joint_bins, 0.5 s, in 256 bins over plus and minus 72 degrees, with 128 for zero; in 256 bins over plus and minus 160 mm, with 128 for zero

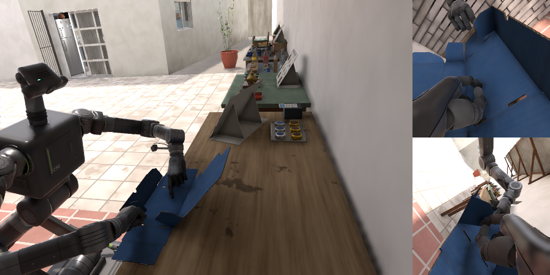R joints 64 61 -60 100 128 -52 -91, 496 -169 27, 32 42 -85, -20 90 38, 0, tips 32 77 95, 28 110 122, 6 40 64, -10 37 58, -22 37 55. L joints 72 39 -60 94 88 -62 -43, 548 91 7, 18 -7 -98, -10 99 -9, 0, tips 33 -78 94, 29 -110 121, 5 -40 64, -10 -38 59, -22 -38 54. Torso joints 169. Base. Camera 910 -783 664, -22 88 -42, 97 21 -8

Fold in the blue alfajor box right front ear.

129 125 123 132 124 130 134 0 128 128 128 129 130 127 128 128 128 128 128 128 128 128 128 128 128 128 128 128 128 128 0 128 128 128 128 128 128 128 128 128 128 128 128 128 128 128 128 128 128 128
